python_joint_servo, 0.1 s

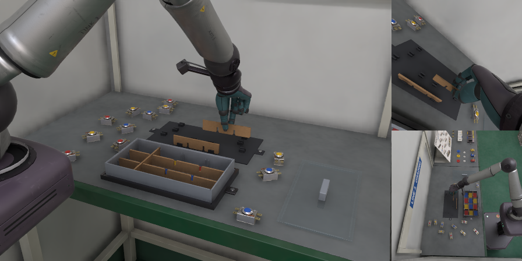R joints 61 49 38 96 -19 13 -25, 565 -245 75, 0 0 -100, 100 1 0, 0, tips 15 39 124, 23 54 126, 6 53 126, -10 42 58, -22 41 53. Torso joints 691. Camera -325 -510 501, 84 33 -43, 37 -93 0
arm.servo_j([1.062, 0.861, 0.661, 1.671, -0.325, 0.220, -0.430])
arm.gripper.move(0.000)
arm.move_thumb(0.015, 0.039, 0.124)
arm.move_index(0.023, 0.054, 0.126)
arm.move_middle(0.006, 0.053, 0.126)
arm.move_ring(-0.010, 0.042, 0.058)
arm.move_little(-0.022, 0.041, 0.053)
torso.move(0.691)

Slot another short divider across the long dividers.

arm.servo_j([1.252, 0.939, 0.869, 1.677, -0.379, 0.356, -0.654])
arm.move_thumb(0.016, 0.047, 0.122)
arm.move_index(0.022, 0.050, 0.124)
arm.move_middle(0.006, 0.049, 0.124)
arm.move_ring(-0.010, 0.043, 0.057)
arm.move_little(-0.022, 0.041, 0.052)
